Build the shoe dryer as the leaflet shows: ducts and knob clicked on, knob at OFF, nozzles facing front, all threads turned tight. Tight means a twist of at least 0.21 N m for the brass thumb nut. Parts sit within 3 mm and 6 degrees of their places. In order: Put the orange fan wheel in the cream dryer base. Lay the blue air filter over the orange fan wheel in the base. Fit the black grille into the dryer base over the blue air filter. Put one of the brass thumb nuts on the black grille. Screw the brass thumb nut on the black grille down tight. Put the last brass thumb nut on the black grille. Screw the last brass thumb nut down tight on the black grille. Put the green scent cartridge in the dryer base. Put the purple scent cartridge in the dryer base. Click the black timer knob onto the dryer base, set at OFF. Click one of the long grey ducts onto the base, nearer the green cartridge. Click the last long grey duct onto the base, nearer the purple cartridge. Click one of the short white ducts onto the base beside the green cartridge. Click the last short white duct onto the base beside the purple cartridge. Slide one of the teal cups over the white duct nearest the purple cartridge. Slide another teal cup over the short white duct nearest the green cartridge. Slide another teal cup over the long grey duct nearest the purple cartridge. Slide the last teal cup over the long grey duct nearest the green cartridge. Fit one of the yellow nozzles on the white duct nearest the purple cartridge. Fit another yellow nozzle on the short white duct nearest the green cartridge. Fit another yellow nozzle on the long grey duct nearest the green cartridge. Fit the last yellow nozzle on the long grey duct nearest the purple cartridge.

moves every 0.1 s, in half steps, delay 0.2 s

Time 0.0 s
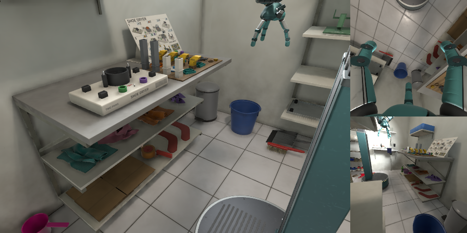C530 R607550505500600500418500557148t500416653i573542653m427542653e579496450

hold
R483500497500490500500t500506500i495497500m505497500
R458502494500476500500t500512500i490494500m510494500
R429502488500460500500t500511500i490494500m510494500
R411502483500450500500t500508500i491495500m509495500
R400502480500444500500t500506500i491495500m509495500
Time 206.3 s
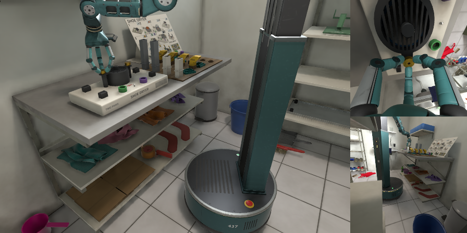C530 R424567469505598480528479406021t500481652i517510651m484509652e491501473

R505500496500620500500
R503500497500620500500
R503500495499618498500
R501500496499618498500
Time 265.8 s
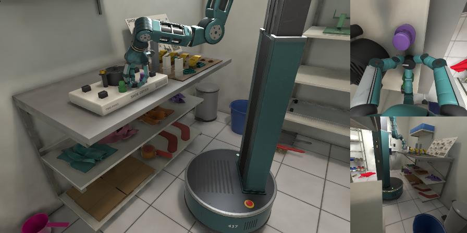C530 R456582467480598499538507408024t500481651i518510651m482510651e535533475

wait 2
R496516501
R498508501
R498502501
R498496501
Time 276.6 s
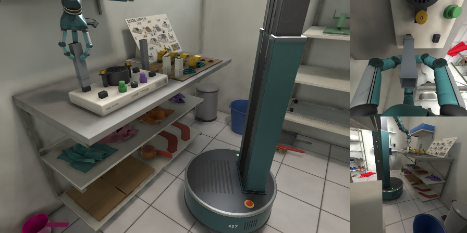C530 R406550457490598486541491409024t500479651i519511651m484509651e483490465

Ri466476471
Ri466476471
Ri466476471
R501502502i466476471
R501512502i466476471m532481477
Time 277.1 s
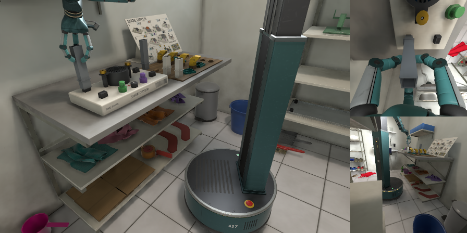C530 R406552457490598486541491409024t500479651i519511651m484509651e483490465

R500524500i466476471m532481477
R499524498i466476471m531481477
R499520498i466476471m531481477
R502522499t501530481i466476471m531481477
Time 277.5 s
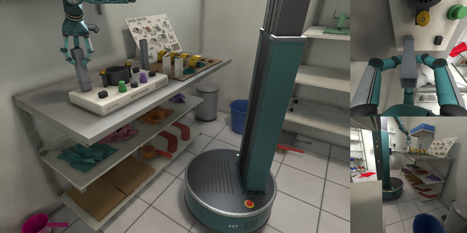C530 R406555457490598486541491409024t500479651i519511651m484509651e483489465

R502528499t501530481i466476471m531481477
Rt501530482i466476472m531481477
Rt500529483i465480474m534480473
hold
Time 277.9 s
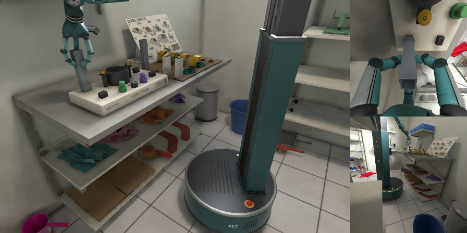C530 R406556457489598486541491409024t500480651i519511651m484509650e482486464

hold
R500516500
R501506502
R501500502
R500496500
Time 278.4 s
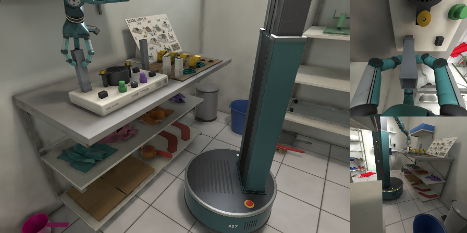C530 R406556457489598486541491409024t500480651i519511651m484509650e482486464

R500492500
R500490500
hold
hold
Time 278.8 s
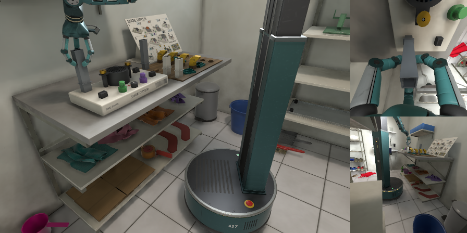C530 R406556457490598486541491409024t500479651i519511651m484509650e483489465

Rt500523488i472484481m526485482
Rt500508496i489494495m510494495
Rt500499500i500500501m499500500
Rt500499500i501500500
Rt500499500i501500500m498501500
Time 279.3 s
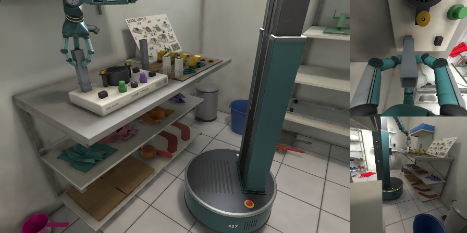C530 R406556457490598486541491409025t500478651i520511652m484509651e483489465

Rt500498500i500500499m498501500
Rt500494500i504502499m494504500
Rt500492500i506503499m492505501
Ri506503500m493504501
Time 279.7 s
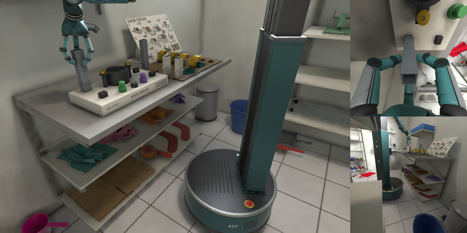C530 R406554457490598485541491409031t500476652i522513652m482510651e483489465

Rt500497501i503502501m495503502
Rm497502501
hold
hold
R500476500
